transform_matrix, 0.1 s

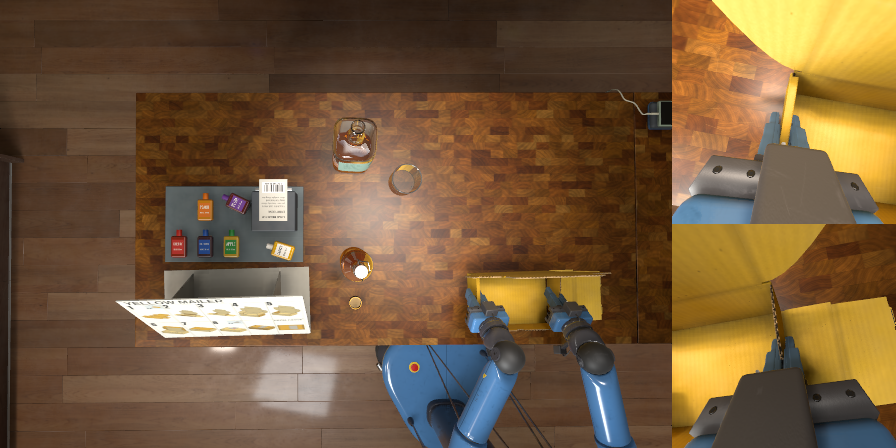R 518 -114 24, 58 3 -82, 5 -100 0, 6. L 514 116 38, 52 7 -85, 4 -100 -5, 15. Base. Camera 692 518 1175, 2 -1 -100, 1 -100 1
right matrix: 0.816 0.052 0.576 0.518 0.043 -0.999 0.029 -0.114 0.577 0.002 -0.817 0.024; gripper: 0.006
left matrix: 0.851 0.045 0.524 0.514 0.011 -0.998 0.068 0.116 0.526 -0.052 -0.849 0.038; gripper: 0.015
base: 0.000 0.000 0.000

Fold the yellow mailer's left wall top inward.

right matrix: 0.814 0.055 0.578 0.519 0.043 -0.999 0.034 -0.114 0.579 -0.003 -0.816 0.020; gripper: 0.000
left matrix: 0.852 0.054 0.521 0.515 0.006 -0.996 0.093 0.117 0.523 -0.076 -0.849 0.014; gripper: 0.009
